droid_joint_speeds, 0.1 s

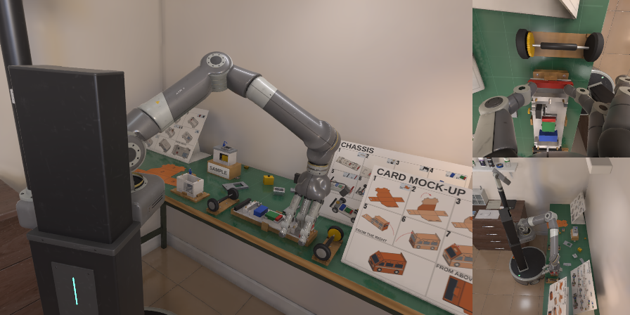R joints 35 53 -62 97 32 74 72, 193 -559 61, 0 -1 -100, -90 43 -1, 51, tips 0 -40 175, 30 119 162, 0 35 176, -30 119 162. Torso joints 690. Base. Camera -641 -450 539, 93 15 -33, 19 -98 7

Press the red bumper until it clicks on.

[0.01, -0.03, -0.01, -0.02, -0.06, 0.05, -0.01, 0.76, 0.000, -0.024, 0.003, 0.000, 0.010, -0.005, 0.000, 0.020, -0.001, 0.000, 0.010, -0.005, 0.001, 0.000, 0.000, 0.00]
